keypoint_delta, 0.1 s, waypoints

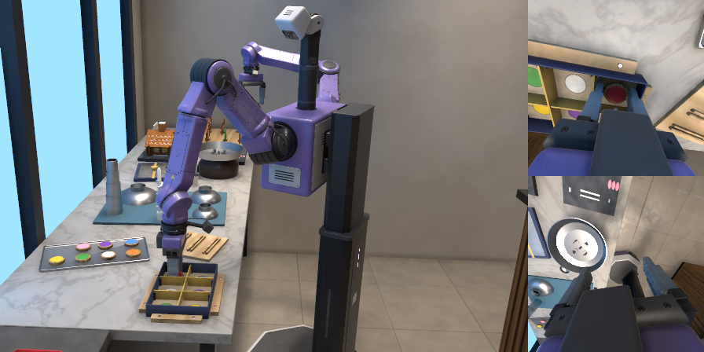R -45 412 2302, 0 100 0, 92 0 39, 94. L -216 702 1287, 0 100 0, 2 0 100, 45. Base. Camera 723, 1 31 95, 100 -3 0

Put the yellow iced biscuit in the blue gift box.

R499500500501501499500501500 L500478500500500500500500500 B500500501
